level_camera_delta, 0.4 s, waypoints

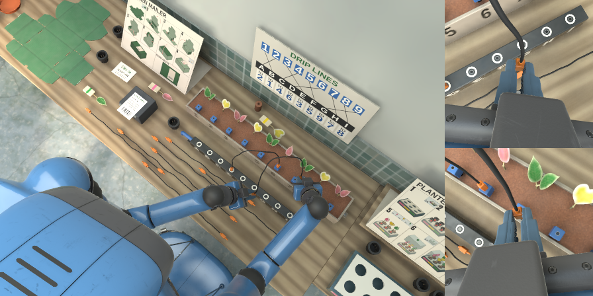R 294 1338 374, -2 79 62, 100 0 3, 11. L 105 1373 328, 61 77 21, 22 9 -97, 11. Base. Camera 1510, 0 94 35, 100 0 0

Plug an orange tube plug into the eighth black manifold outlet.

R495530515514509499489 L592543477496487488489 B500500500
